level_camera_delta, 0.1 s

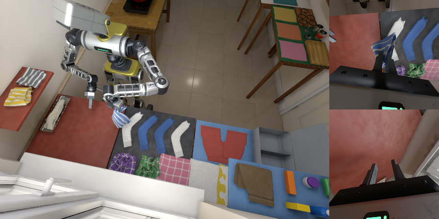R -545 1093 556, -18 67 -72, 35 -64 -68, 41. L -290 936 464, -3 100 3, 89 4 -46, 10. Base. Camera 1980, 2 90 44, 100 -2 0

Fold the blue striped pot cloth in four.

R500500500 L505486499500497499495 B500500500
